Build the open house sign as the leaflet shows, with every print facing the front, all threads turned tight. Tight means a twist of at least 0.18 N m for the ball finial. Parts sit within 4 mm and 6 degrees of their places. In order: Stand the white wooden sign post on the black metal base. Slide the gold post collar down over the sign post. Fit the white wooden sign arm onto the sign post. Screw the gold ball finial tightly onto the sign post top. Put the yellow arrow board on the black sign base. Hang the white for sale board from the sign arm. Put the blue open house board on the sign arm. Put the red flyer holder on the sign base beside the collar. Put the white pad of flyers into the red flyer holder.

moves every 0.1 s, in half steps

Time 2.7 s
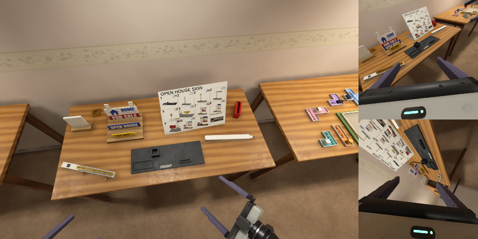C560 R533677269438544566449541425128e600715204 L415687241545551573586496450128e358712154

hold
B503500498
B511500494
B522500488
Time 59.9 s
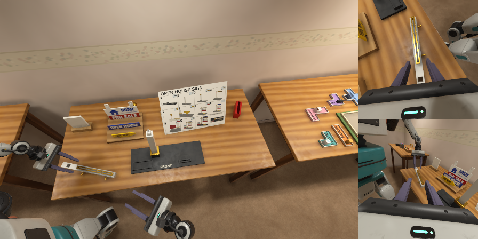C560 R449700266414531541543500590046e500680163 L357739310549587491482500402054e283627281

L500530503
L500536503
L498538501
L501534502
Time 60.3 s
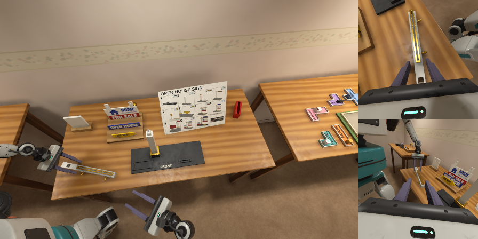C560 R449700266414531541543500590046e500680163 L357747310549587490481500402054e284633287

L500526500
L498516501
L500506500
hold
hold
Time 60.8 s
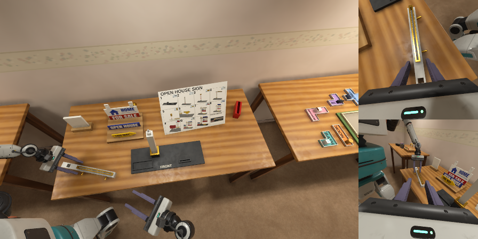C560 R449700266414531541543500590046e500680163 L357750310549587490481500402054e285634289

L500500500
hold
hold
L500500500500500500460
L500500500500500500460
L500500500500500500460
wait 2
L500500500500500500465
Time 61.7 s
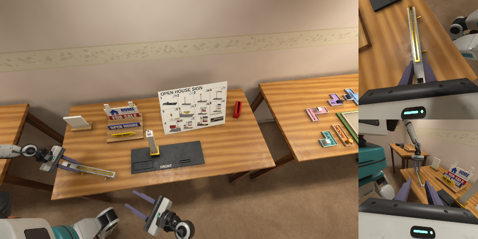C560 R449700266414531541543500590046e500680163 L357750310549587490481500402029e285634289

hold
hold
L500494500
L500484500
L502472499
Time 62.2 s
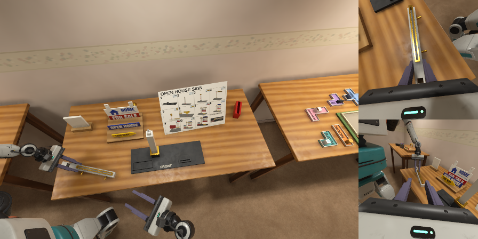C560 R449700266414531541543500590046e500680163 L357747310548587491481500402029e285632288

L503460500
L510452500499502496500
L526452500498504494500
L537456502497504492500
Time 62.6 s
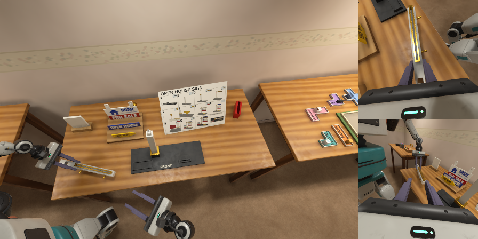C560 R449700266414531541543500590046e500680163 L361738310550586489479500402029e284629283

L537464502495504494500
L526476500
L513490500500502497500
hold
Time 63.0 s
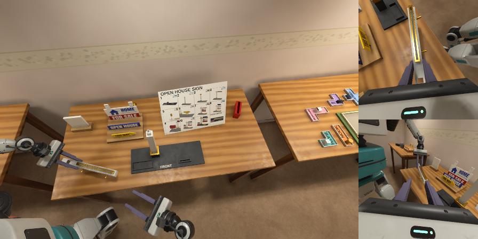C560 R449700266414531541543500590046e500680163 L365734310552585487477499403029e284629284

hold
L500500500499500498500
hold
hold
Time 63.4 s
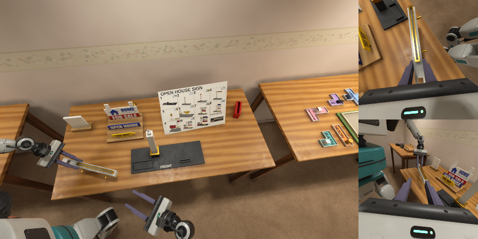C560 R449700266414531541543500590046e500680163 L365734311552584486477499403029e284629284

L514492499499500496500
L533484500497502492500
L551474501495504491500
L566466500494506489500
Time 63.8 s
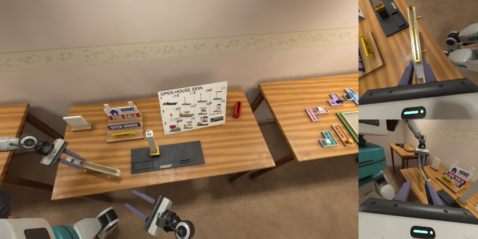C560 R449700266414531541543500590046e500680163 L373730311556581483475497403029e285631287

L586456497492506486500
L602448497491508485500e516540551
L608442500489508483500e524546557
L610438498489506483500e534546560
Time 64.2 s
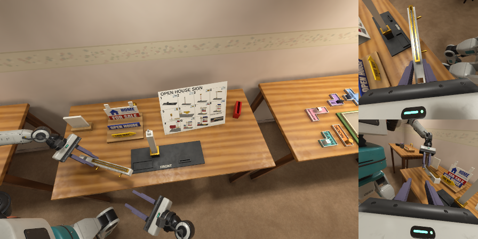C560 R449700266415531541543500590046e499680163 L395718310562574474469493405029e289638298

L608434500491504485500e541544559
L608432502493504485500e546550560
L605430502495504486500
L604426503496502488500
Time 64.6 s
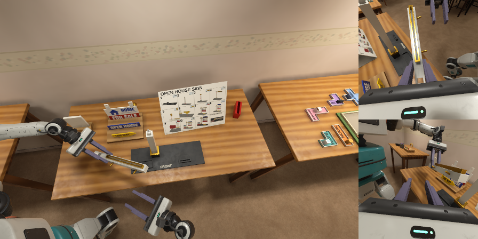C560 R449700266414531541543500590046e499680163 L418704311567567469465492407029e299649311

L599424504497500492500
L598420505499500493500
L592414507502498493500
L586410510505494496500
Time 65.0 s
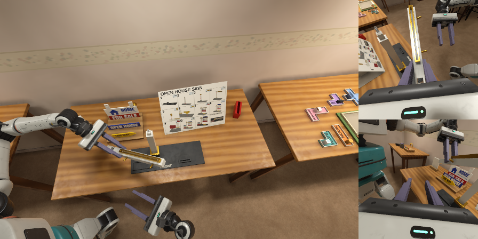C560 R449700266414531541543500590046e499680163 L439686313570565470466493406029e317659323

L580408512508490501500
L575406515511488504500
L576406520511486507500
L578410526510482510500
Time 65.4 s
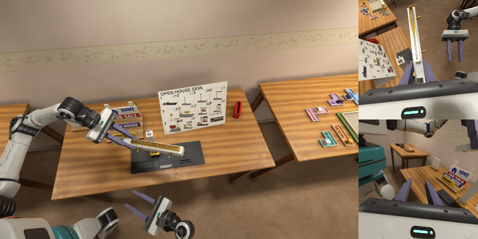C560 R449700266414531541543500590046e499680163 L456666317568571481475499403029e342657331

L581422536510476513500
L581434543507472515500e619428487
L576456550503468518500e610430476
L567476554502464519500e594438468
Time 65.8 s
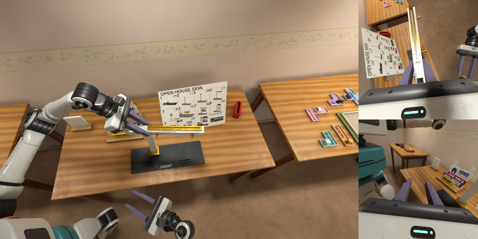C560 R449700266414531541543500590046e499680163 L473653326558581498497500400029e368643328

L558496552498466517500e580456466
L546510543497472512500
L528528529498484507500
L512538516500492503500
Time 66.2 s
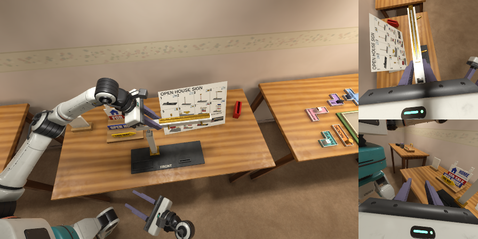C560 R449700266414531541543500590046e499680163 L481657334550586506514499401029e383636322

L503538508
L501530502
L500516500
hold
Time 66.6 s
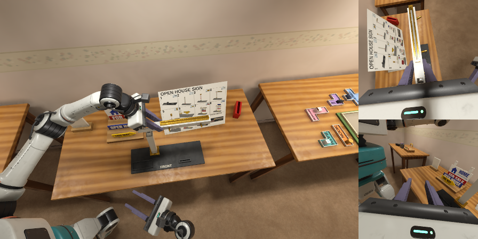C560 R449700266414531541543500590046e499680163 L481662334550587507515499401029e382639323

L500500500
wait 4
L502500496502502499500
L502504496
L502508499
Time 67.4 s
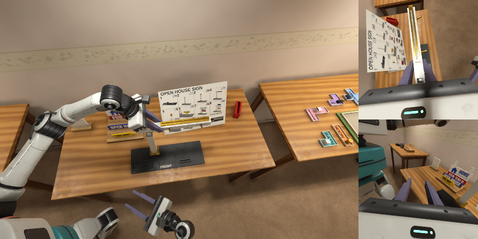C560 R449700266414531541543500590046e499680163 L481663334550586507514500401029e382640323

L500510500
L500510500
L500510500
L500510500
